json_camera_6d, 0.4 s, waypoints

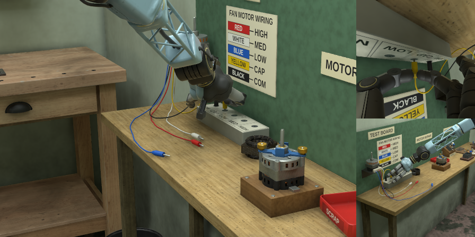R 130 -52 1686, 34 31 89, -89 -21 41, 4, tips 0 -16 158, 30 94 176, 0 12 162, -30 95 176. Camera 522, -3 -96 -29
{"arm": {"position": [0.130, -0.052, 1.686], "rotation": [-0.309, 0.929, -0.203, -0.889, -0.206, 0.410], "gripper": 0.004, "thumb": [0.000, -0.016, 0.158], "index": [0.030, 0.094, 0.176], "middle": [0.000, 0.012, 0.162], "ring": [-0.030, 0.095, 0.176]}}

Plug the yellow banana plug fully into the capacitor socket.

{"arm": {"position": [0.130, -0.035, 1.693], "rotation": [-0.309, 0.929, -0.204, -0.889, -0.206, 0.409], "gripper": 0.000, "thumb": [0.000, -0.003, 0.150], "index": [0.030, 0.094, 0.176], "middle": [0.000, -0.010, 0.147], "ring": [-0.030, 0.094, 0.176]}}
